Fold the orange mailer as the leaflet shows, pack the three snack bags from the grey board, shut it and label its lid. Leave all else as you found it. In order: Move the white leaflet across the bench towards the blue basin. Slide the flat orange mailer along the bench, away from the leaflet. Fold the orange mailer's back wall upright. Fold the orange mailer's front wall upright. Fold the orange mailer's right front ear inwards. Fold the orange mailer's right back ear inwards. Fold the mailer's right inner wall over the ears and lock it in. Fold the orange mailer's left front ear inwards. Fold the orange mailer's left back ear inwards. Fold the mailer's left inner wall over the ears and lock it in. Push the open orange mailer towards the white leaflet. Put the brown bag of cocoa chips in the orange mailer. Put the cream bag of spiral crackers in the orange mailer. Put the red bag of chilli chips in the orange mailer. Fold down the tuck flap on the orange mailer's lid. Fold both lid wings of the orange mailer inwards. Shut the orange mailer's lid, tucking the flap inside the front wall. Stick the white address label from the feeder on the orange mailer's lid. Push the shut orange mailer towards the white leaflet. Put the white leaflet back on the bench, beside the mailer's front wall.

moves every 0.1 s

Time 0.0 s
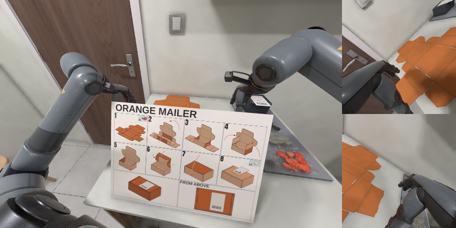C537 R564566343499600500536500593096t517487622i529606624m506607625r482607621e614548260 L449574359501600500464501407096t517513622i529394623m506393625r482393621e395589289 E521537

hold
E490509
E468530
E445552
E437560
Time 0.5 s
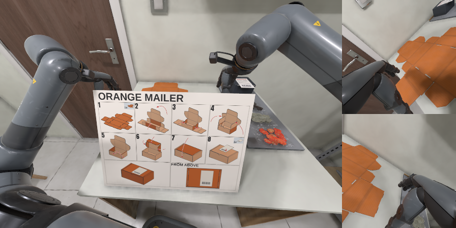C545 R547563353499600500523500597096t517487622i529606624m506607625r482607621e609546277 L432571351501600501478501403096t517513622i529394623m506393625r482393621e387586275 E513545

E451547
hold
hold
hold
hold
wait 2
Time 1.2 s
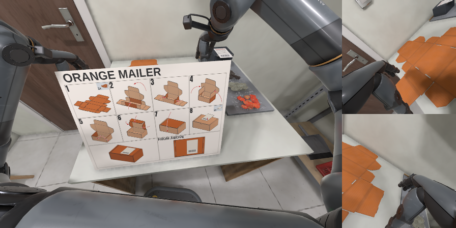C552 R531560359499600500509500600096t517487622i529606624m506607625r482607621e602543292 L416569343501600501491501400096t517513622i529394623m506393625r482393621e382583261 E505552

hold
R500498500 L500498500
R500495500e500496500 L500495500e500496500
R500492500e500492500 L500492500e500492499
R500489499e500488500 L500488500e500488499
R500485499e500484500 L500485499e500485499
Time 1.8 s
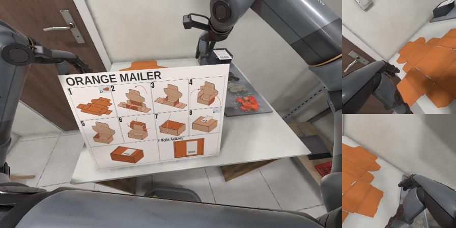C552 R531560359499600500509500600096t517487622i529606624m506607625r482607621e601543292 L416569343501600501491501400096t517513622i529394623m506393625r482393621e382583261 E505552

R500481500e500481500 L500481499e500481500
R500478500e500479500 L500479500e500479501
R500475500e499477500 L500475500e500477502
R500474500e499476500 L500474500e499476502
R500477500e500479500 L500477500e499478501
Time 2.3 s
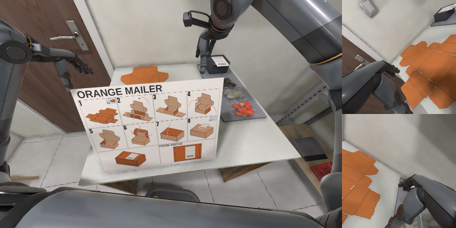C552 R530559359499600500509500600096t517487622i529606624m506607625r482607621e601542292 L416567342501600501491501400096t517513622i529394623m506393625r482393621e382582262 E505552

R501480500e500481500 L500479500e500480501
R500481500e500481500 L500480500e500480500
R500481500e500480500 L501481500e500481499
R500480499e500480500 L500481500e500481500
R500481499e500481500 L500481500e500481500
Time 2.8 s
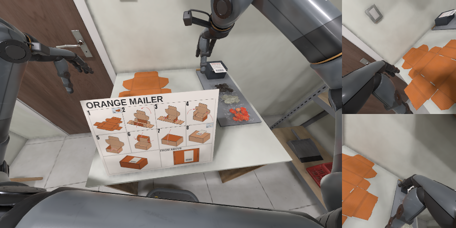C552 R531559359499600500509500600096t517487622i529606624m506607625r482607621e601542292 L416567343501600501491501400096t517513622i529394623m506393625r482393621e382582262 E505552

R500481500e500481500 L500480500e500481500
R500481500e500481500 L500481500e500481500
R500481500e500481500 L500481500e500482500
R500481500e500481500 L500481500e500481500
R500481500e500481500 L500480500e500481500
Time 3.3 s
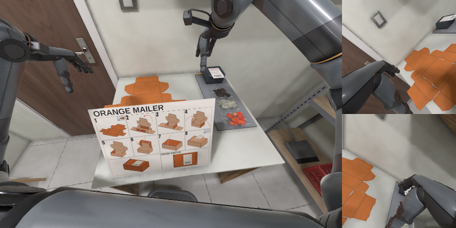C552 R531558359499600500509500600096t517487622i529606624m506607625r482607621e601542292 L416567343501600501491501400096t517513622i529394623m506393625r482393621e382582262 E505552

R500480500e500481500 L500481499e500481500
R500482500e500482500 L500482499e500482499
R500482499e500482500 L500482500e500481499
R500481499e501481500 L500481500e500480500
R500480500e500480500 L501480500e500480500
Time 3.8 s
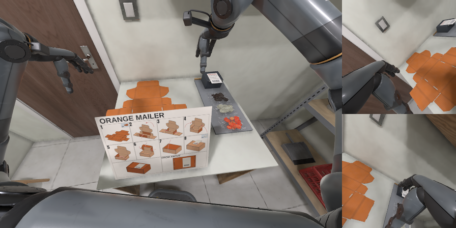C552 R531559359499600500509500600096t517487622i529606624m506607625r482607621e601542292 L416567343501600501491501400096t517513622i529394623m506393625r482393621e382582262 E505552

R500480500e500480500 L501480500e500480500
R500479500e500479500 L500479500e500480501
R501481500e500481500 L500481500e500481500
R501482500e501482500 L500482500e500482499
R500480500e500480500 L500480500e500481500
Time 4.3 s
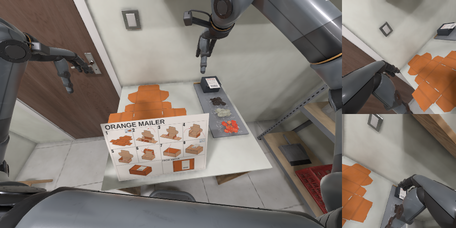C552 R531559359499600500509500600096t517487622i529606624m506607625r482607621e601542292 L416567343501600501491501400096t517513622i529394623m506393625r482393621e382582262 E505552

R500480500e500480500 L500480499e500481500
R500481500e500481500 L500481499e500481499
R500482499e500481500 L500481500e500481499
R500479499e500479500 L500478500e500479501
R500479500e500480500 L500479500e500480500
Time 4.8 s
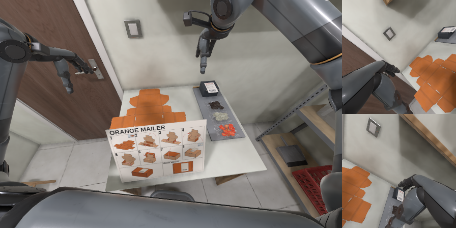C552 R531559359499600500509500600096t517487622i529606624m506607625r482607621e601542292 L416567342501600501491501400096t517513622i529394623m506393625r482393621e382582262 E505552

R500479500e500480500 L500480500e500480500
R500481500e500481500 L500482500e500481499
R500480500e500480500 L500480500e500480500
R500480500e500480500 L500480500e500480500
R500481500e500480500 L500481500e500481500
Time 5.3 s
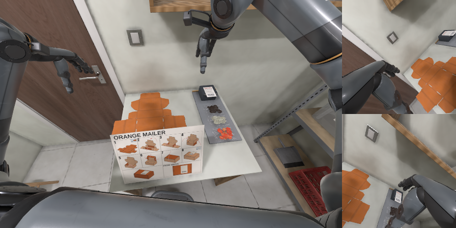C552 R531559359499600500509500600096t517487622i529606624m506607625r482607621e601542292 L416567343501600501491501400096t517513622i529394623m506393625r482393621e382582262 E505552

R500482500e500481500 L500482500e500482499
R500483500e501482500 L500483500e501482498
R500486499e501484499 L500486499e501484497
R500491499e501488499 L500490499e500489498
R501494500 L500494500e500494499
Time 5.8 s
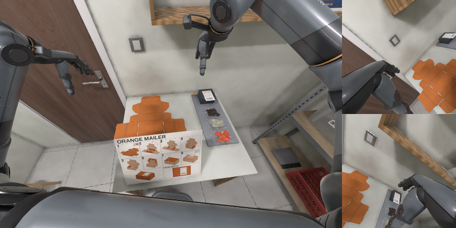C552 R531561359499600500510500600096t517487622i529606624m506607625r482607621e602543292 L416569342501600501491501400096t517513622i529394623m506393625r482393621e382583261 E505552

hold
hold
hold
hold
hold
hold
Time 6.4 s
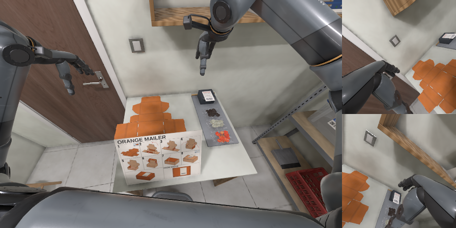C552 R531561359499600500510500600096t517487622i529606624m506607625r482607621e602543292 L416569343501600501491501400096t517513622i529394623m506393625r482393621e382583261 E505552

R498500499500500501500
R494502497499500505500
R489504495497500509500
R484506492496501513500e503506498
R478506489494501518500e504506497
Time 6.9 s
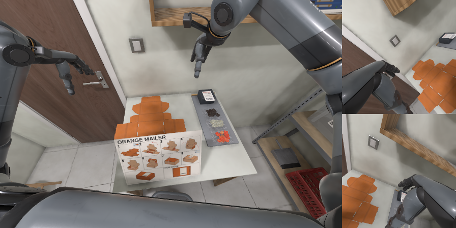C552 R524563356484599496510506599096t517487622i529606623m506607625r482607621e602545292 L416569343501600501491501400096t517513622i529394623m506393625r482393621e382583261 E505552

R474505485492502523500e505509496
R470503481489504528500e507513494
R467498478486506532500e508513493
R467491476482508536500e508516492
R468485475477510539500e511518489
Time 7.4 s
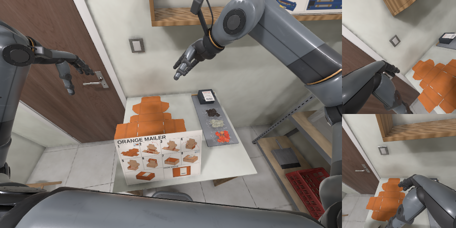C552 R505560345432570478508536593096t517487622i529606623m506607625r482607621e606551288 L416569343501600501491501400096t517513622i529394623m506393625r482393621e382583261 E505552

R471477477473512542500e509519489
R476468481467515544500e509519488
R485461487461517546500e511520485
R496457496455518547500e512520483
R508457507450518547500e511521482
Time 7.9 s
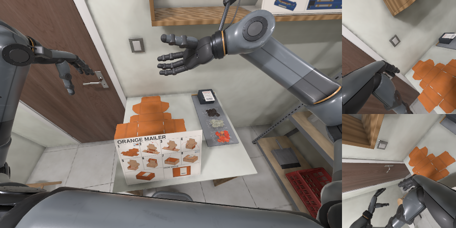C552 R496538339402482488478584549096t517487622i529606623m506607625r482607621e611561282 L416569343501600501491501400096t517513622i529394623m506393625r482393621e382583261 E505552

R520461518446518547500e510521481
R531470529441518547500e510521479
R541484538438518547500e509519479
R548500544437517547500e509517478
R552519545435516546500e508518477
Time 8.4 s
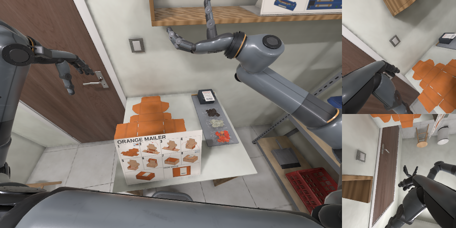C552 R518528360453444568415549481096t517487622i529606623m506607625r482607621e616570271 L416569343501600501491501400096t517513622i529394623m506393625r482393621e382583261 E505552

R554538543434516546500e507517477
R553554536436517545500
R549567526438517543500
R543576515439518542500
R536582503442519539500
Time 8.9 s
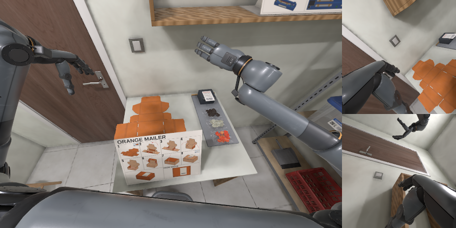C552 R545564375495532595411455510096t517487622i529606623m506607625r482607621e620576259 L416569343501600501491501400096t517513622i529394623m506393625r482393621e382583261 E505552

R532584494446520534500e503510479
R533587490452520524500e501511482
R534589486457519513500e499512486
R533586482462516506500e497514489
R527576477467512502500e496513492
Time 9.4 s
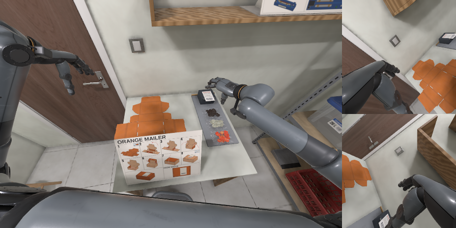C552 R563613366499590543442464573096t517487622i529606623m506607625r482607621e620583250 L416569343501600501491501400096t517513622i529394623m506393625r482393621e382583261 E505552

R520566472470509501500e497510493
R514555470474506501500e497509494
R510544472479503500500e497508495
R508533477484501500500e497507496
R505522483489500500500e498504498
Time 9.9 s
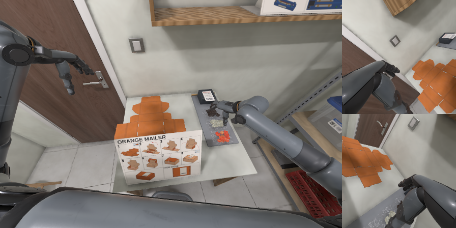C552 R569638351499600505448496585096t517487622i529606623m506607625r482607621e619588246 L416569343501600501491501400096t517513622i529394623m506393625r482393621e382583261 E505552

R503514489493500500500e498503499
R501505496497500499500
hold
R500499500500500500500
hold
hold
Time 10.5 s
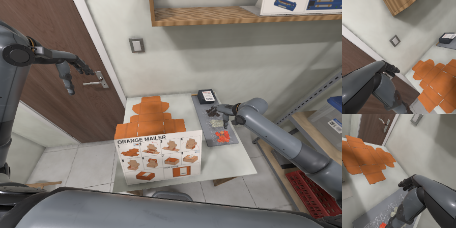C552 R570641348500600500448500585096t517487622i529606623m506607625r482607621e618588246 L416569343501600501491501400096t517513622i529394623m506393625r482393621e382583261 E505552

E503489
E507467
E511447
E512444
E509460
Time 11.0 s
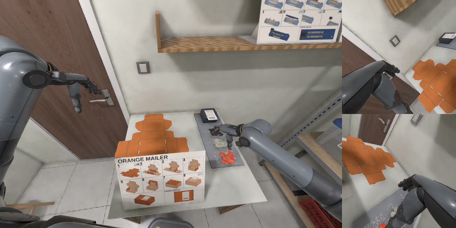C542 R574644344500600500451500587096t517487622i529606623m506607625r482607621e619592240 L420572344501600501487501401096t517513622i529394623m506393625r482393621e383587263 E507542

R500500500
hold
hold
hold
hold
hold
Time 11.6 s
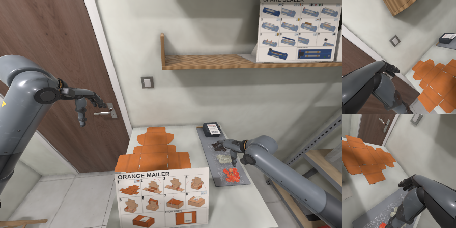C538 R576646342500600500453500588096t517487622i529606623m506607625r482607621e619593237 L422574345501600501485501401096t517513622i529394623m506393625r482393621e384588265 E508538

L516514500501499500500t500497501i500503501m500503500r500503500e494494490
L531529501502498500500t500492502i499508501m500509500r501509500e493496486
L537535501502497500500t500489501i499511501m500512500r501512500
L538536501502497500500t500489501i499512500m500512500r501512500
L538536501502498500500t500489500i499511500m500512500r501512500e507512502
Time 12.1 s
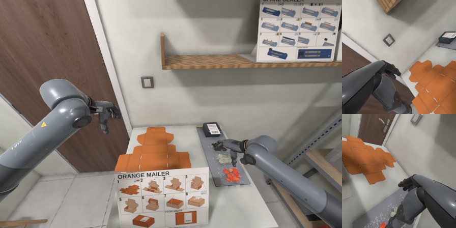C538 R576645342500600500453500588096t517487622i529606623m506607625r482607621e619593237 L436587345500600503489503401079t517501624i528406625m506405625r483406621e383588262 E508538

L537536501503498500500t500489500i499510500m500511500r501511500e509513505
L536534501503497500500t500493500i500504500m500502500r500505500
L536535501502497500500t500500499m500501500
L537534499502498499500t500498500i500502500m500502500r500501500
L537532497501498499500t500490500i500507500m500505500
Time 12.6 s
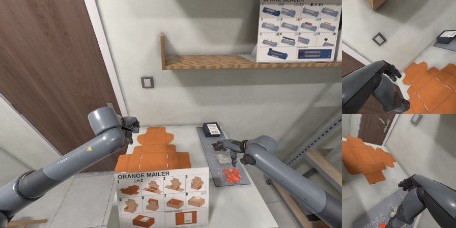C538 R576645342500600500453500588096t517487622i529606623m506607625r482607621e619593237 L458608346500600507495507400060t517492624i527416625m506415625r484415621e387593267 E508538

L536529491499497500500t500498500i500502500m500502500
L535525484497497500500t500494500i500503500m500502500r500501500
L535520475494497500500t500503500i500498500m500499500
L534516470492497500500i500498500m500499500
L534514467492496499500m500499500
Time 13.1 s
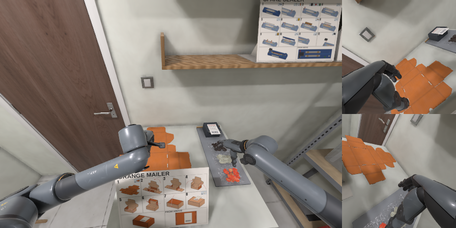C538 R576645342500600500453500588096t517487622i529606623m506607625r482607621e619593237 L477619334500600498501498400056t517489624i527417625m506416625r484416621e398602275 E508538

L534514467491496499500e525514515
L534515467491496500500m500501500e525510517
L532514469491497500500e526511514
L520508481494498500500
L507502493
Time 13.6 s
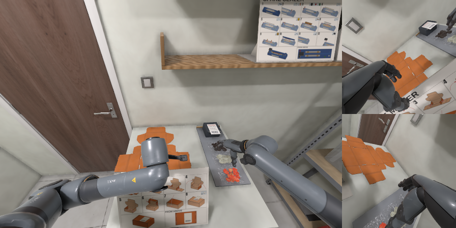C538 R576645342500600500453500588096t517487622i529606623m506607625r482607621e618593237 L491625319501599485507485401056t517490624i527417625m506417625r484416621e410608281 E508538

hold
L498500500
hold
L500500500
L501504497498500500500t500495500i499505500m500506500r500506500
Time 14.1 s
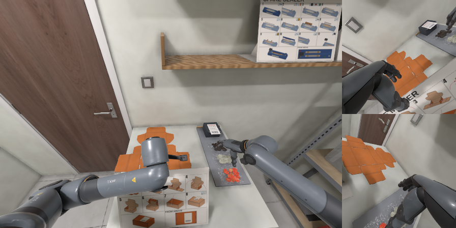C538 R576645342500600500453500588096t517487622i529606623m506607625r482607621e619593237 L491626319501599484507484402056t517490624i527417625m506417625r484416621e411609281 E508538

L502511492494500499500t500489500i499511500m500511500r501511500
L502515489491500499500t500488500i499512500m500511500r501512500
L502515489491500499500t500493499i500504499m500502499r500505500
L501513491493500500500t500501500i500502500m500502500r500502500
L501511493496500500500t500501500m500501500r500501500
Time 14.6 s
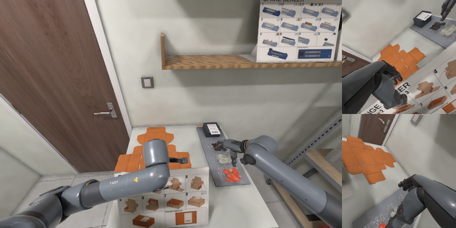C538 R576645342500600500453500588096t517487622i529606623m506607625r482607621e619593237 L492632314502596471507471404035t517479623i526427624m506426624r485428621e412611278 E508538

L501508495497500500500t501489498i499508499m500504499
Lt500498500i500502500m500502500
Lt500496500i500503500m500502500
Lt499504501i500497501m500500501
Li500498500
Lt500496500i500505500m500505500r500505500
Lt500495500
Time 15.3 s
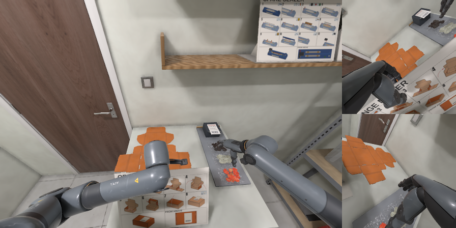C538 R576645342500600500453500588096t517487622i529606623m506607625r482607621e619593237 L493634313502595469506469405028t517476624i526431625m506431625r485430621e412612277 E508538

Lt500495500m500505500r500505500
Lt500496500i499506500m500505500r500505500
Lt500496500m500505500r500505500
Lt500496500i499506500m500505500r500505500
Lt500496500i499506500m500505500r500505500
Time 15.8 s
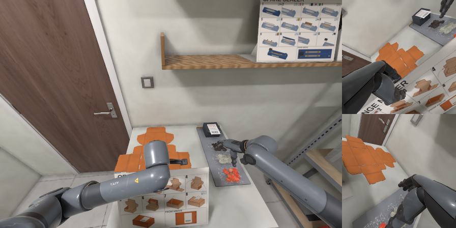C538 R576645342500600500453500588096t517487622i529606623m506607625r482607621e619593237 L493634313502595469506469405012t517468624i525440625m506439625r486438621e412612277 E508538

Lt500496500i499506500m500505500r500505500
Lt500496500i499506500m500505500r500506500
Lt500496500m500505500r500506500
Lt500495500i500502499m500505500r500505500
Lt500499500i500504499m500501500r500505500
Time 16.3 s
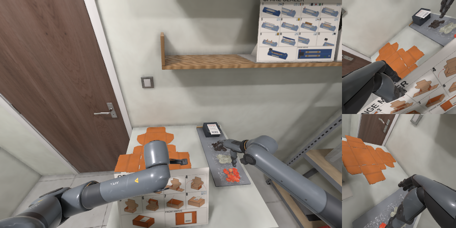C538 R576645342500600500453500588096t517487622i529606623m506607625r482607621e619593237 L493634313502595469507469405001t517464624i524447625m506446625r487446622e412612277 E508538

Lt501487496i499510497m500503498r500503499
Lt503475489i499516493m500506496r500505498
Lt505467483i498520490m500508495r501507497
Lr500506497
Lt505468484i498521490m500509495
Lm500509496
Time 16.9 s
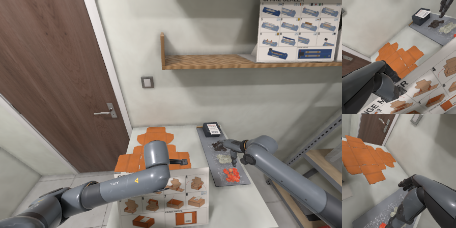C538 R576645342500600500453500588096t517487622i529606623m506607625r482607621e619593237 L493634313502595469506469405000t517462623i524449625m506448624r487447621e412612277 E508538

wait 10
L500498500501500500500
L500497500
L499496501
L500496501501500500500
L500496501
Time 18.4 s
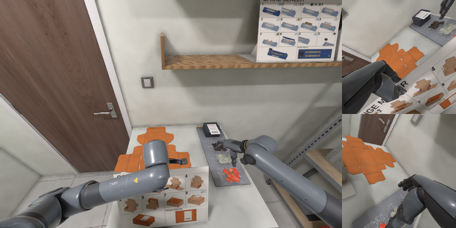C538 R576645342500600500453500588096t517487622i529606623m506607625r482607621e619593237 L493633313502595470506470405000t517462623i524449625m506448624r487447621e412612277 E508538

L500496500
L500497500
hold
hold
L499494505502500501500
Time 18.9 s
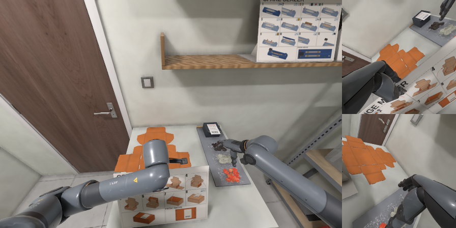C538 R576645342500600500453500588096t517487622i529606623m506607625r482607621e619593237 L493632313502595470506470405000t517462623i524449625m506448624r487448621e412612277 E508538

L499489509503500501500
L499487511504499500500
L500488512504499500500
L499488513503500501500
L499487515502500501500
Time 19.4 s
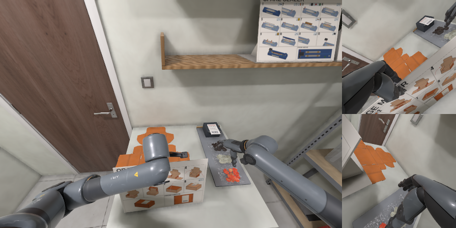C538 R576645342500600500453500588096t517487622i529606623m506607625r482607621e619593237 L492627319501597477507476403000t517462623i524448625m506448624r487449621e413610281 E508538

L499485518502500500500
L499485521502500500500
L498485523502500500500
L498486524
L496488526501500500500t506468484m500507496e500490512
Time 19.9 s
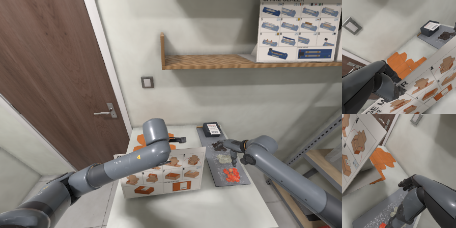C538 R576645342500600500453500588096t517487622i529606623m506607625r482607621e619593237 L491619331501598479507479402000t517462623i524448625m506449624r487449621e415607287 E508538

L494490529e497487512
L491493533501500500500e491481513
L489496536e490479513
L488498538e494484511
L488498539
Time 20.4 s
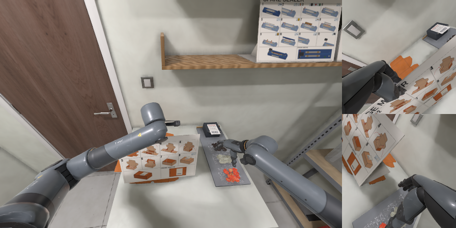C538 R576645342500600500453500588096t517487622i529606623m506607625r482607621e619593237 L487617349501598480506480402000t517462623i524448625m506449624r487449620e413598294 E508538

L487498539500500500500
L487498539
L487498539
L487498539
L487499538500500500500
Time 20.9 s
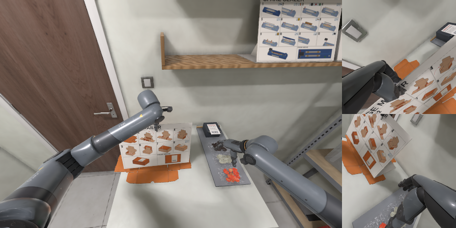C538 R576645342500600500453500588096t517487622i529606623m506607625r482607621e619593237 L480616370501598480506480402000t517462623i524448625m506449624r487449620e415593299 E508538

L488499538
L489498537
L491498534
L494499529
L495500525
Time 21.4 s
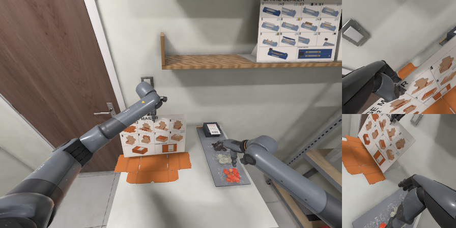C538 R576645342500600500453500588096t517487622i529606623m506607625r482607621e619593237 L475616388501598479506479402000t517462623i524448625m506449624r487449620e421587306 E508538

L497500521
L498500520
L499500520
L499500518
L499499511
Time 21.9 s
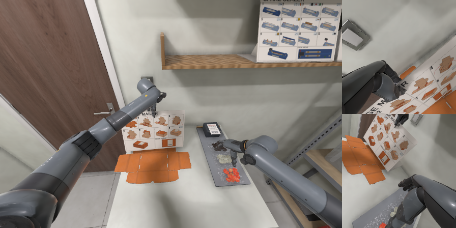C538 R576645342500600500453500588096t517487622i529606623m506607625r482607621e619593237 L474617400501598479506479402000t517462623i524448625m506449624r487449620e428583310 E508538

Lm500506497r500503499
L500499499
hold
hold
hold
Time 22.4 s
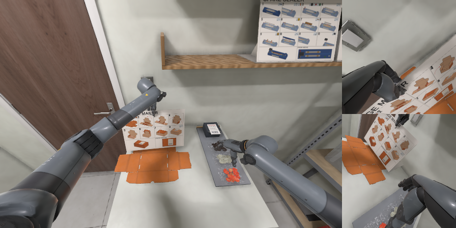C538 R576645342500600500453500588096t517487622i529606623m506607625r482607621e619593237 L474617402501598479506479402000t517462623i524448625m506448624r487449621e429582311 E508538

R479510500500499500500t500505501i499495501m500494500r501494500
R459519500t500511502i499489501m500489500r501489500
R449523501500499500500t500511501i499489501m500488500r501488500
R449523501500499500500t500512500i499488500m500488500r501488500
R449523500500498500500t500504500i500499500m500499500r501494500
